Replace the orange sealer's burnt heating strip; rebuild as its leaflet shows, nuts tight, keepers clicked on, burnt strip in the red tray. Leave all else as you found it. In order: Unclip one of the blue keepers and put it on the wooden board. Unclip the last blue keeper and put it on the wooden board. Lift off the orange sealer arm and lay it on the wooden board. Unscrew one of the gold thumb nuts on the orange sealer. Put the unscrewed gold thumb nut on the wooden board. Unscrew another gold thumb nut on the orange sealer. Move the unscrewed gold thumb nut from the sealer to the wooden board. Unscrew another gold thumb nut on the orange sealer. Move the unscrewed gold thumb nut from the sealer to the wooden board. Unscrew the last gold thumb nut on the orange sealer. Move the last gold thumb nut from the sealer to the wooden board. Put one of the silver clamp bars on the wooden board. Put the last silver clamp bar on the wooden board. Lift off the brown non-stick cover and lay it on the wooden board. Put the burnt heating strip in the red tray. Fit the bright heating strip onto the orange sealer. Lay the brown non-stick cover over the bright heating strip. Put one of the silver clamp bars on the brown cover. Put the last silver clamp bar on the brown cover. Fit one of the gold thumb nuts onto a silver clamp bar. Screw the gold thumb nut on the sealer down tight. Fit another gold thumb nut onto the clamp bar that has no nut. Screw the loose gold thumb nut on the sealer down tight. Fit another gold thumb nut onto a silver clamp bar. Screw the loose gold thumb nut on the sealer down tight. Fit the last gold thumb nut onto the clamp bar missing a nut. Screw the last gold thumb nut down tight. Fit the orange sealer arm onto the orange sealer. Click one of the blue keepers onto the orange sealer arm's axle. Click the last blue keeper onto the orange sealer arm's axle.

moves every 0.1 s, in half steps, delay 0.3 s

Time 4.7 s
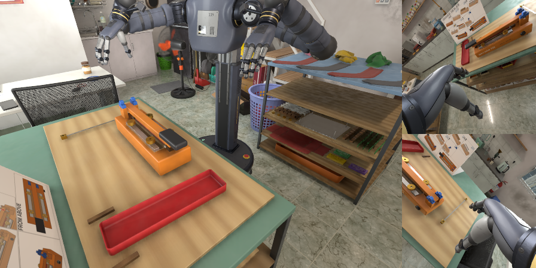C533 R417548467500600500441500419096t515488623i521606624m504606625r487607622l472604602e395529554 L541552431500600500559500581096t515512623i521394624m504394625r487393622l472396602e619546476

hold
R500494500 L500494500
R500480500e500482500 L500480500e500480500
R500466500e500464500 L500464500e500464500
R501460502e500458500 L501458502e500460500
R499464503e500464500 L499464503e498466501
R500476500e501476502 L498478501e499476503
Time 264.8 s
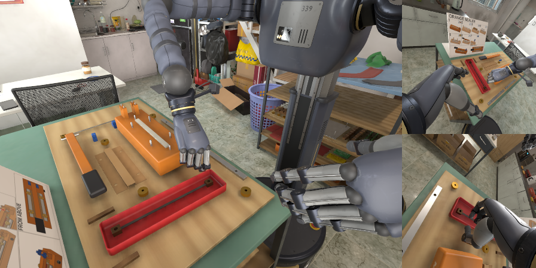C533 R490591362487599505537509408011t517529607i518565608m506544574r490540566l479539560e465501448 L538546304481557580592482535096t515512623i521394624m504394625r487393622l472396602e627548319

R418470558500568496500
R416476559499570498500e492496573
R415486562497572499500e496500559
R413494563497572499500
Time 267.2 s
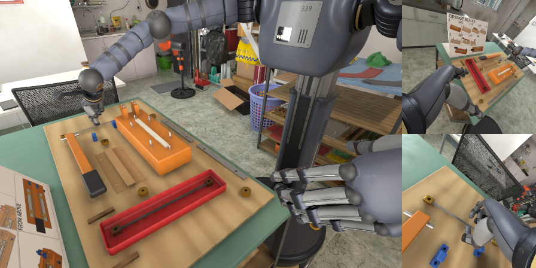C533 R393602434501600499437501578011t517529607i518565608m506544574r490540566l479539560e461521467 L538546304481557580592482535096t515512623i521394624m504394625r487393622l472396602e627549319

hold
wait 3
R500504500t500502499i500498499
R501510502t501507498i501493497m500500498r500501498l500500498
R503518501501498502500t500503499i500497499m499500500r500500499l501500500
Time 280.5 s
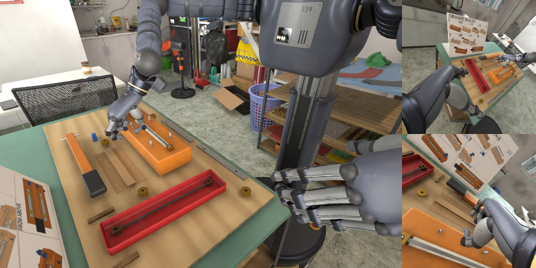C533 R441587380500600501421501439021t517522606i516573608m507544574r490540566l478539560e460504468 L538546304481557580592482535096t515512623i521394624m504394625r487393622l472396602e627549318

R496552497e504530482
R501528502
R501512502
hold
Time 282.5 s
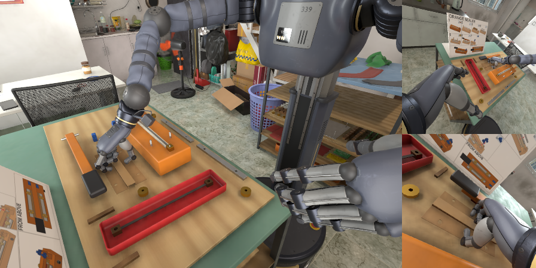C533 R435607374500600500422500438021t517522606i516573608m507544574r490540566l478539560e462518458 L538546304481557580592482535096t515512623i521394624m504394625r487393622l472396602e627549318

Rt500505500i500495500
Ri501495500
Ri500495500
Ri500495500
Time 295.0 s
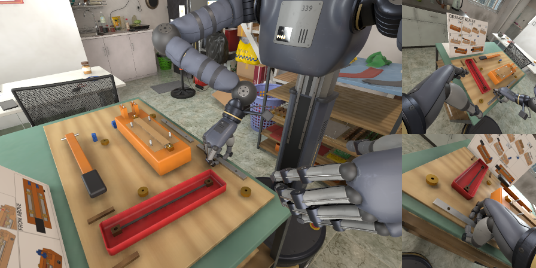C533 R512608379500600499423500437007t517531606i518562608m507544574r490540566l479539559e472528438 L538546304481557580592482535096t515512623i521394624m504394625r487393622l472396602e627548319

Rt501502499i501498499m500500498r500500498l500500499
Rt501503498i501496498m500500497r500500497l500500497
Rm500500497r500500497
R500500500t500504498i500495498m500500497r500500497l501501497
R500496500m500500497r500500497
R500488500m500500497r500500497l501501498
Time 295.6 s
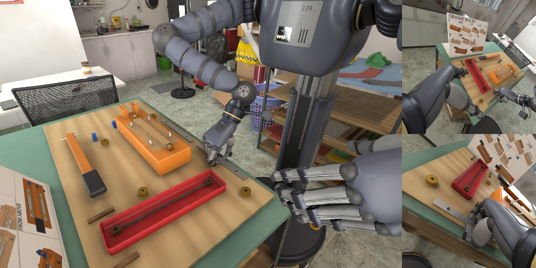C533 R512608379500600499422500437004t518532606i519560607m507544572r490540564l479539557e472528439 L538546304481557580592482535096t515512623i521394624m504394625r487393622l472396602e627549319

R500480500i501495498m500500497r500500497l500500498e499482494
R501476502
R501474502m500500497r500501497l500500498
R499478498
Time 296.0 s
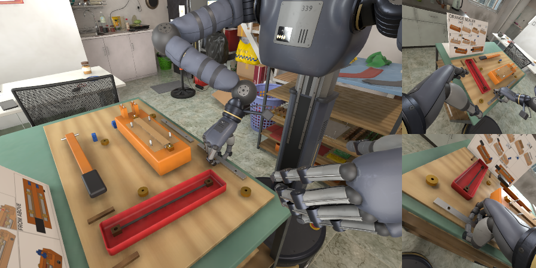C533 R512607379500600500423500437004t518533606i518560608m507544568r490540560l479541554e471526438 L538546304481557580592482535096t515512623i521394624m504394625r487393622l472396602e627549319

R500488500m500500497l500501498
R500494500m500501498r499501499
hold
hold
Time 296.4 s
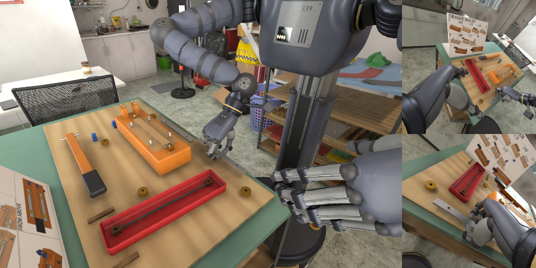C533 R512602379500600500423500437004t518533606i518560608m507544565r490541557l479541552e471524438 L538546304481557580592482535096t515512623i521394624m504394625r487393622l472396602e627549319

Rr500501499
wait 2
R495494503
R487486505
R468470508
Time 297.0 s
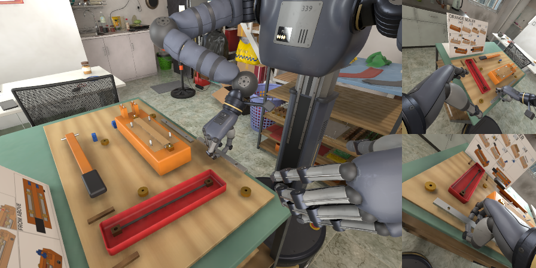C533 R512601379500600500423500437004t518533606i518560608m507545563r490542556l478541551e471524438 L538546304481557580592482535096t515512623i521394624m504394625r487393622l472396602e627549319

R448452512
R432440517e467440561
R419438519e468432572
R407450521
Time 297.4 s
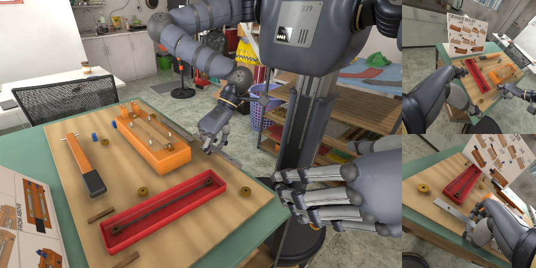C533 R505595380500600500422500437004t518533606i518560608m507545563r490542556l478541551e467518445 L538546304481557580592482535096t515512623i521394624m504394625r487393622l472396602e627549319

R400468525
R395486525
R393496526e492482577
R391498525e496480568
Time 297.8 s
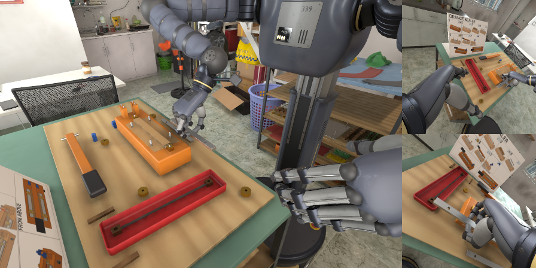C533 R485584385500600500423500437004t518533606i518560608m507545563r490542556l478541551e461507463 L538546304481557580592482535096t515512623i521394624m504394625r487393622l472396602e627549318

R394500523
R408506523
R425510518
R456512510
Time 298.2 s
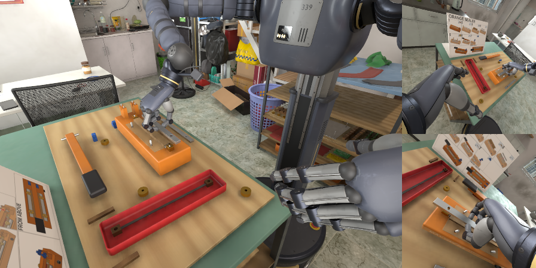C533 R462584390500600500423500437004t518533606i518560608m507545563r490542556l478541551e460503478 L538546304481557580592482535096t515512623i521394624m504394625r487393622l472396602e627548319

R484514504
R498508501500498500500
hold
hold
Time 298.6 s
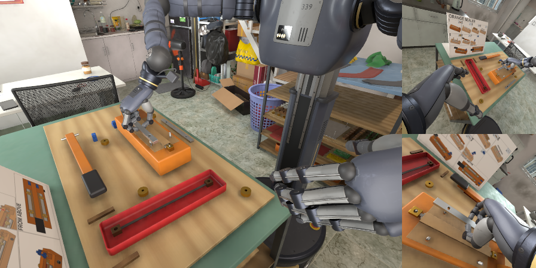C533 R451587393500600500423500437004t518533606i518560608m507545563r490542556l478541551e460505482 L538546304481557580592482535096t515512623i521394624m504394625r487393622l472396602e627548319

hold
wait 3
R502502499500502500500
hold
R500506500
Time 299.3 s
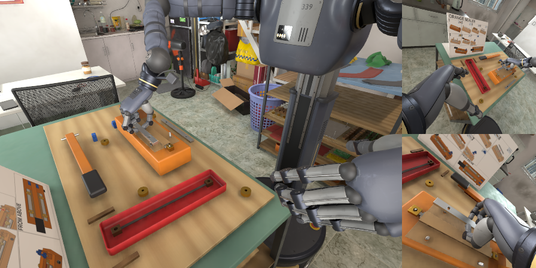C533 R451587393500600500423500436004t518533606i518560608m507545563r490542556l478541551e460505482 L538546304481557580592482535096t515512623i521394624m504394625r487393622l472396602e627548319

R500508500
R500508500
hold
R501502502
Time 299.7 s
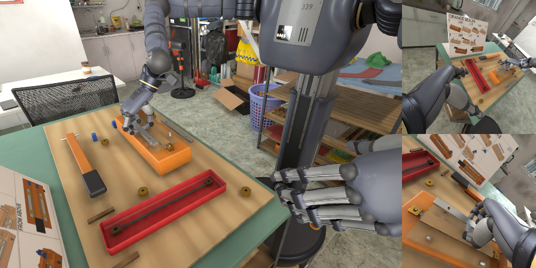C533 R451588393500600500423500437004t518533606i518560608m507545563r490542556l478541551e460506482 L538546304481557580592482535096t515512623i521394624m504394625r487393622l472396602e627548319

hold
hold
hold
hold
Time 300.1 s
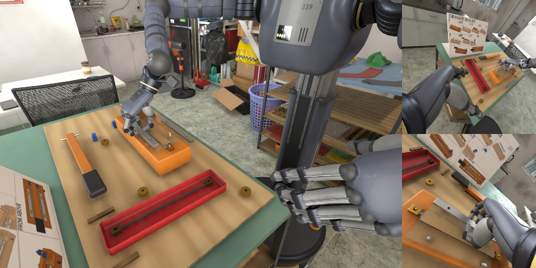C533 R451589393500600500423500437004t518533606i518560608m507545563r490542556l478541551e460506482 L538546304481557580592482535096t515512623i521394624m504394625r487393622l472396602e627548319

R500500500
R500502500
R500506500500502500500
R500508500
R501506502
R501504502
R500502500
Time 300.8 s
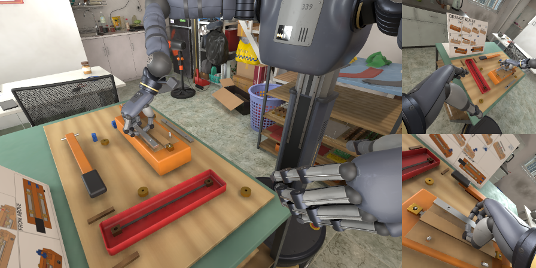C533 R451591393500600500422500437004t518533606i518560608m507545563r490542556l478541551e460507481 L538546304481557580592482535096t515512623i521394624m504394625r487393622l472396602e627548319

Rt499503499i501494497r500501500e498494496
hold
hold
Rt500502499i501495498
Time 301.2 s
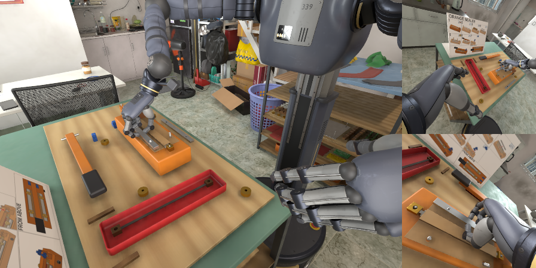C533 R451591393500600500422500437004t518533606i518560608m507545563r490543556l478541551e460507481 L538546304481557580592482535096t515512623i521394624m504394625r487393622l472396602e627548319

Rt500501499i500498499
Rt500499500i500501500
Rt500497500i500502500
Ri500502500
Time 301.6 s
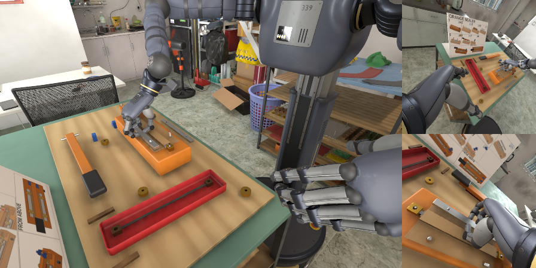C533 R451591393500600500422500437004t517533606i518560608m507545563r490543556l478541551e460507481 L538546304481557580592482535096t515512623i521394624m504394625r487393622l472396602e627548319

hold
Ri500501500
Rt500499501
Rt500498501
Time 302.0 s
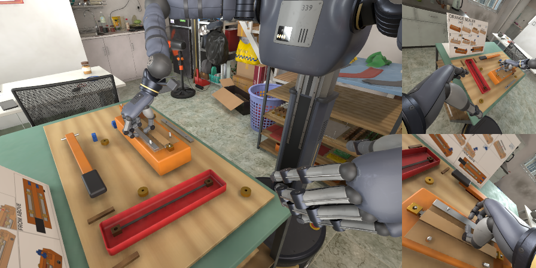C533 R451591393500600500422500437008t517530606i518562608m507545563r490543556l478541551e460507481 L538546304481557580592482535096t515512623i521394624m504394625r487393622l472396602e627548319

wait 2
R506498506t500493501i499505499m500499504r500499502l500499502
R509494513m500500506r500498506l500498505
R521482530t500493501i499504500m500500506r500499504l500499504
R535472547t500499500m499500506r500497504
R547474566t500502499m499499505r500498504l500500502e509488563 Le502500499
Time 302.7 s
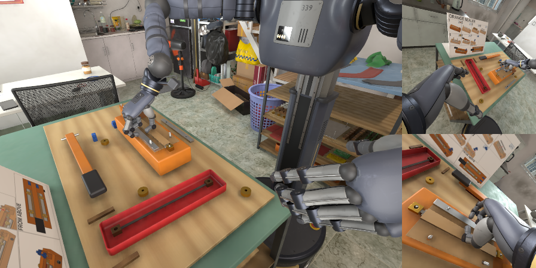C533 R452590394501600500422500437015t517525607i517566607m507544567r490542559l478540553e460507482 L538546304481557580592482535096t515512623i521394624m504394625r487393622l472396602e627548319

R555482577t500503499e514492572
R560492581501500502500m500500502e518504575
R561504583r500501501l501500502e521512573
R552532572t500501500r500501501
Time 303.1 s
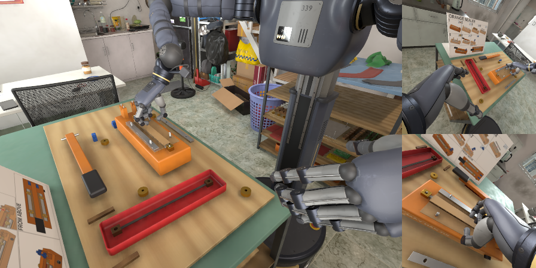C533 R462585408500600499422500437015t517525606i517568608m506543573r490539564l478540557e462505496 L538546304481557580592482535096t515512623i521394624m504394625r487393622l472396602e627548318

R541558555r500501501e515540540
R523570531l500500501e507544512
R507568510
R500548500
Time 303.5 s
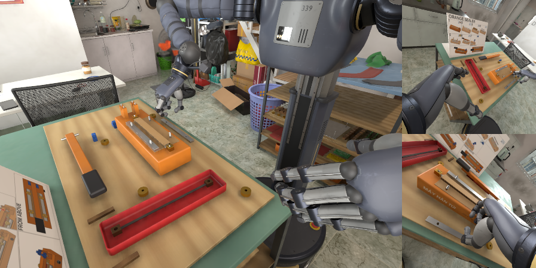C533 R473592424499600500422499437014t517526606i517568608m506544574r490540566l479540558e466511509 L538546304481557580592482535096t515512623i521394624m504394625r487393622l472396602e627548318

R500526500
hold
hold
hold
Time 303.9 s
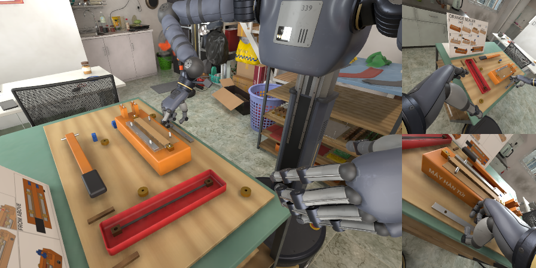C533 R474602425499600500422499437014t517526606i517568608m506544574r490540566l478540559e466516507 L538546304481557580592482535096t515512623i521394624m504394625r487393622l472396602e627548319

hold
hold
R500500500
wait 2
R500506500
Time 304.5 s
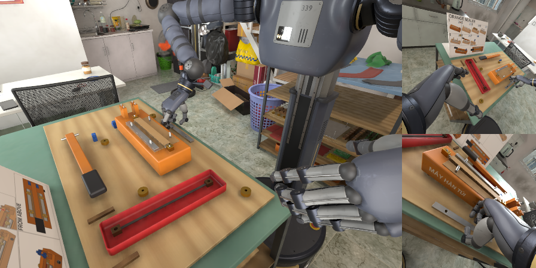C533 R474603425499600500422499437014t517526606i517568608m506544574r490540566l478540559e466516507 L538546304481557580592482535096t515512623i521394624m504394625r487393622l472396602e627548319

R499512498
R499520498499500498500
R499526498
R500522500
R498514501
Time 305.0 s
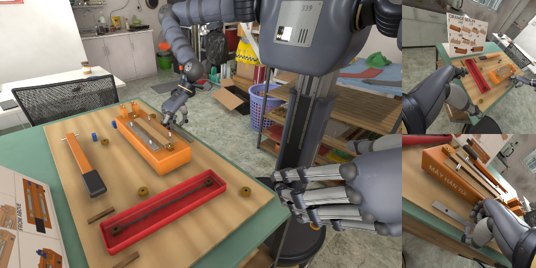C533 R474605425500600500422500437014t517526606i517568608m506544574r490540566l478540559e466518506 L538546304481557580592482535096t515512623i521394624m504394625r487393622l472396602e627548319

hold
hold
hold
Rt500504500i500496500
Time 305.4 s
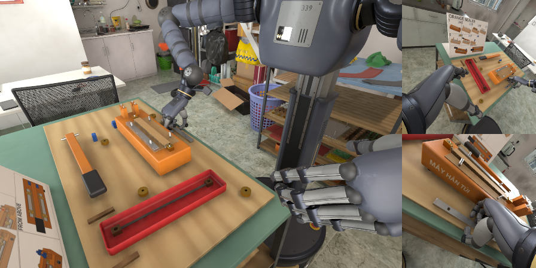C533 R474608424500600499422500437014t517526606i517567607m506544574r490540566l478540559e466519505 L538546304481557580592482535096t515512623i521394624m504394625r487393622l472396602e627548319

Rt500505500
Ri500496500
Ri500496501
Ri500496501
Rt500502501i500496501
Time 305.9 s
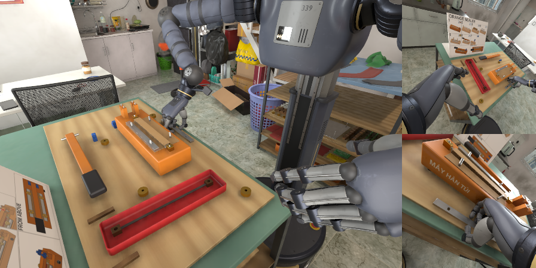C533 R474608424500600499422500437008t517530606i518564607m506544574r490540566l478540559e466519505 L538546304481557580592482535096t515512623i521394624m504394625r487393622l472396602e627548319

Rt500503500i500495500
Rt500498500
Rt500501499i500499499
Rt501504498i501497498m500500497r500500497l500500498
Rt501505498
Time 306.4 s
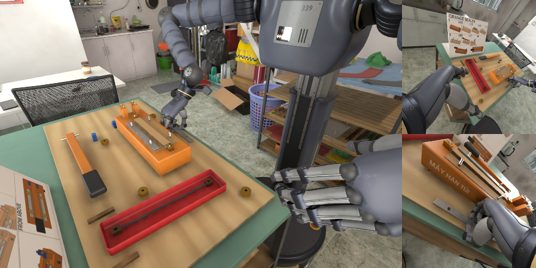C533 R474608424500600499422499437005t517532607i518560608m506544574r490540566l478540559e466519505 L538546304481557580592482535096t515512623i521394624m504394625r487393622l472396602e627548319

R501500502t501505498i501496499m500500497r500500497l501501497
R503498501m500500497r500500497
R503490501m500500497r500500497l501501498
R500482500i500495498m500500497r500500497l500500498
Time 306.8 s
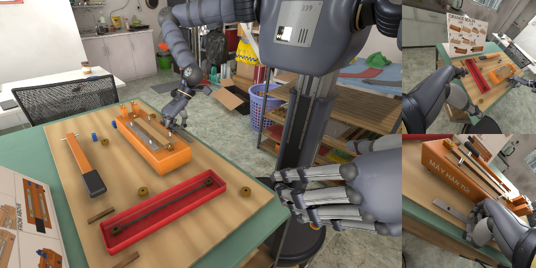C533 R474608424500600499422500437004t518533606i519560607m506544571r490540563l479540557e466519505 L538546304481557580592482535096t515512623i521394624m504394625r487393622l472396602e627548319

R500476500
R501474502m500500497r500501497l500500498
R500478500
R500486500m500500497l500501498
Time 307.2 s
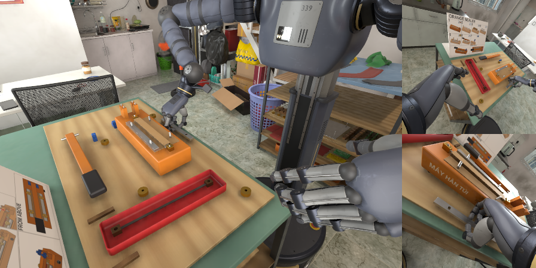C533 R474605425500600500422500437004t518533606i518560608m506544567r490540560l479541554e466518506 L538546304481557580592482535096t515512623i521394624m504394625r487393622l472396602e627548319

Rr499501498l500501498
hold
Rm500501499r500501499
hold
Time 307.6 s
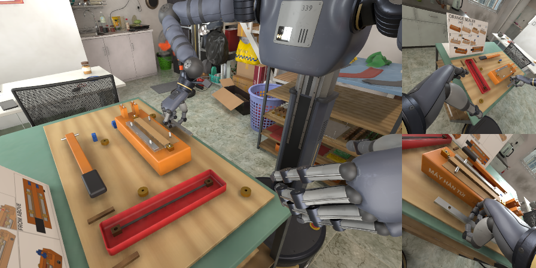C533 R474602425500600500422500437004t518533606i518560608m506544564r490541557l478541552e466516508 L538546304481557580592482535096t515512623i521394624m504394625r487393622l472396602e627548319

hold
R499494498
R499484498e497486499
R497464495
R497446490
R490432478
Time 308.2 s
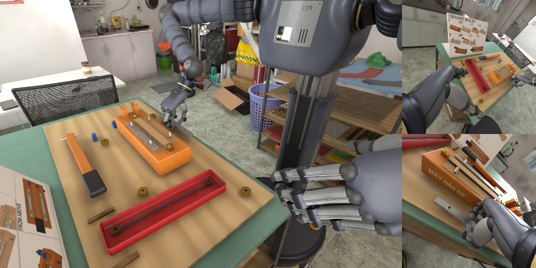C533 R474601424500600500422500437004t518533606i518560608m506545563r490542556l478542551e466515508 L538546304481557580592482535096t515512623i521394624m504394625r487393622l472396602e627548318

R483428464503498501500
R473452442503496501500e481470451
R464484424503496501500e475482429
R465506428e478496430
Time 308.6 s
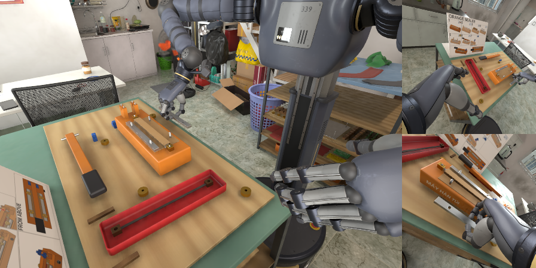C533 R472588421500600500422500437004t518533606i518560608m506545563r490542556l478542551e466509507 L538546304481557580592482535096t515512623i521394624m504394625r487393622l472396602e627549318

R475514445501498502500t499503498r499501500e486502444
R486512469
R493510488
hold
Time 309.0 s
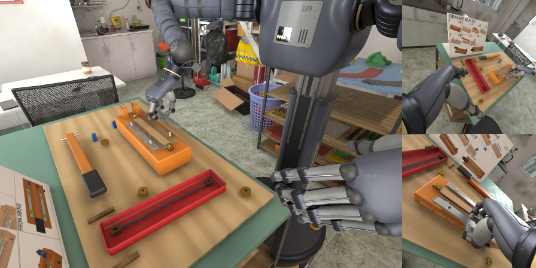C533 R465585406500600502424501435004t518533606i518560608m506545563r490542556l478542551e461507493 L538546304481557580592482535096t515512623i521394624m504394625r487393622l472396602e627548318

hold
hold
hold
hold
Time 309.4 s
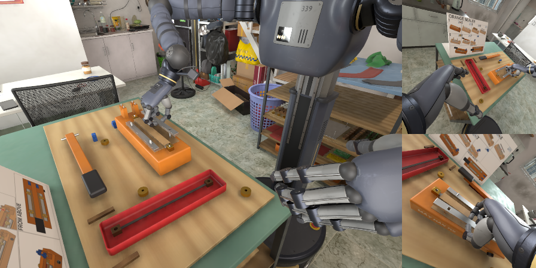C533 R464587403499600502424500435004t517533606i518560608m506545563r490543556l478542551e461508490 L538546304481557580592482535096t515512623i521394624m504394625r487393622l472396602e627548318

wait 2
R500500500500502500500
R500498500499504498500
R500498500499504498500
R501498502498504501500
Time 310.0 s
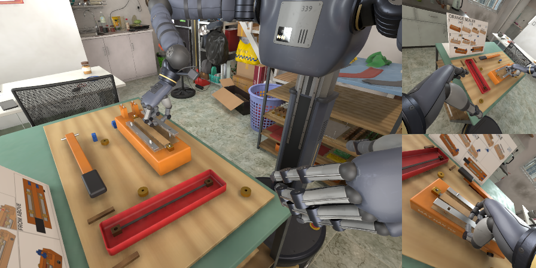C533 R464587403499600502423500436004t517533606i518560608m506545563r490543556l478542551e461508490 L538546304481557580592482535096t515512623i521394624m504394625r487393622l472396602e627548318

hold
R500500500500502500500
hold
Rt500503499i501494497
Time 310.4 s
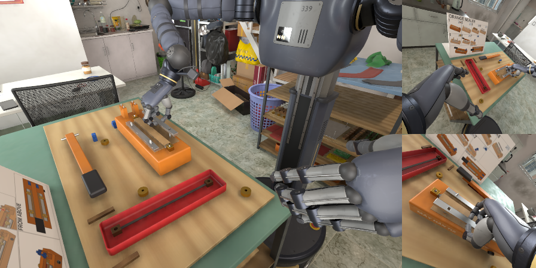C533 R464587403499600501422500438004t517533606i518560608m506545563r490543556l478542551e461508491 L538546304481557580592482535096t515512623i521394624m504394625r487393622l472396602e627548318

hold
hold
hold
R500500500501500502500
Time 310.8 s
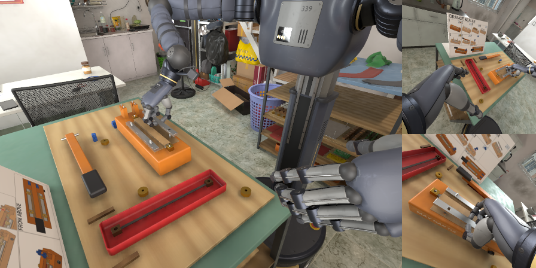C533 R464587403499600501421500438004t517533606i518560608m506545563r490543556l478542551e461508490 L538546304481557580592482535096t515512623i521394624m504394625r487393622l472396602e627548318

hold
R503506501503500501500
R503508501
R500508500
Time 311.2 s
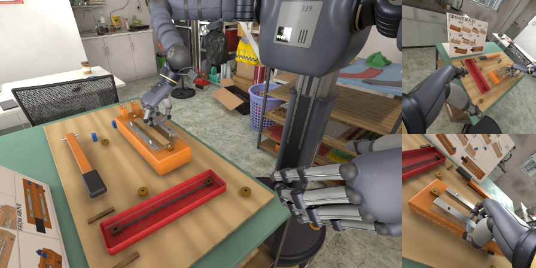C533 R464587403499600501421500438004t517533606i518560608m506545563r490543556l478542551e461508490 L538546304481557580592482535096t515512623i521394624m504394625r487393622l472396602e627548318

hold
hold
R501500502
hold
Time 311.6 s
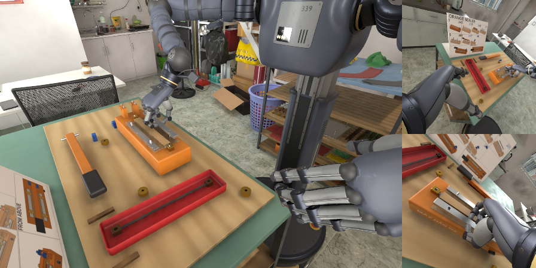C533 R464589403498600502421500438004t517533606i518560608m506545563r490543556l478542551e461509489 L538546304481557580592482535096t515512623i521394624m504394625r487393622l472396602e627548318

hold
R500500500
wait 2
R500500500
R500504500
R500508500
R500510500
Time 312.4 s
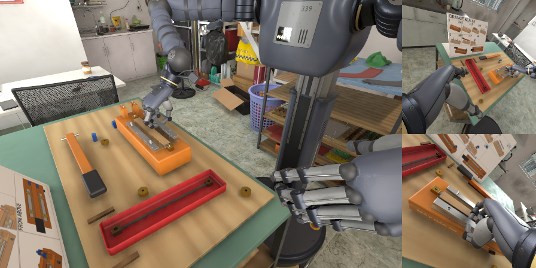C533 R464589403498600502421500438004t517533606i518560608m506545563r490543556l478542551e461509489 L538546304481557580592482535096t515512623i521394624m504394625r487393622l472396602e627548318

R500508500
R500504500
hold
hold
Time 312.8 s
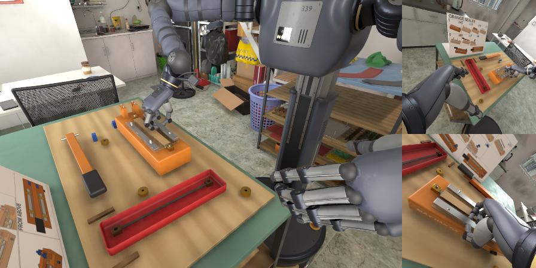C533 R464591403498600502421500438004t517533607i518559608m506545563r490543556l478542551e461510489 L538546304481557580592482535096t515512623i521394624m504394625r487393622l472396602e627548318

R500504500t500503499i501496498
Rt500501500i500499500
Rt500499500i500501500
Rt500498500i500502500
Rt500498499i500503500
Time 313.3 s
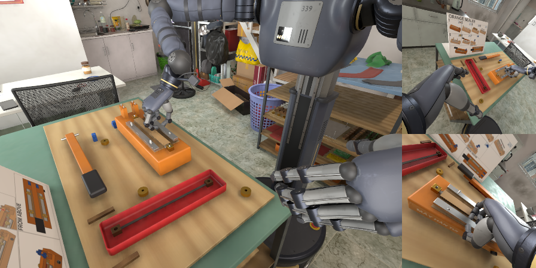C533 R464591403498600502421500438004t517532607i518559607m506545563r490543556l478542551e461511489 L538546304481557580592482535096t515512623i521394624m504394625r487393622l472396602e627548318

hold
hold
Ri499503501
Ri499503502
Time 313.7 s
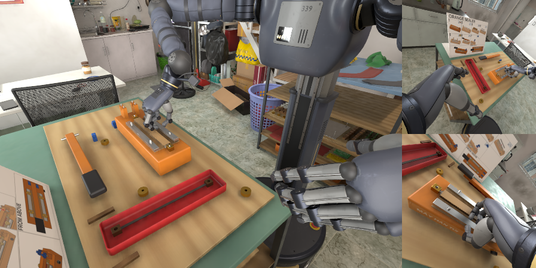C533 R464591403498600502421500438007t517530606i518560606m506545563r490543556l478542551e461511489 L538546304481557580592482535096t515512623i521394624m504394625r487393622l472396602e627548318

Ri499503502
Ri499503502
Ri499504502
R498500501
R498494501
R498484501i499503502
R500470500
R500464500i500500499m500499504r500499502l500499501e499478507
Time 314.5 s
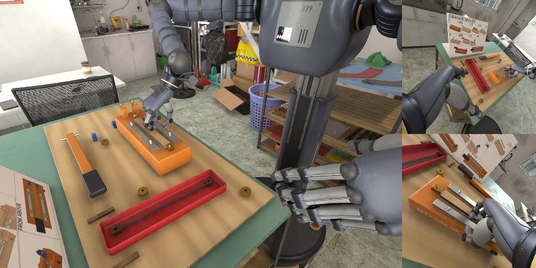C533 R464591403498600502421500438009t517530606i518564608m506545563r490543556l478542551e461510489 L538546304481557580592482535096t515512623i521394624m504394625r487393622l472396602e627548318

R500472500i500498498m500499507r500500504l501498505e501478502
R502484499i500498499m500499507r500499504l500499504e500488500
Ri500499500m500500506r501497504l500499503
Rt500501500m500500504r500498504l500500502
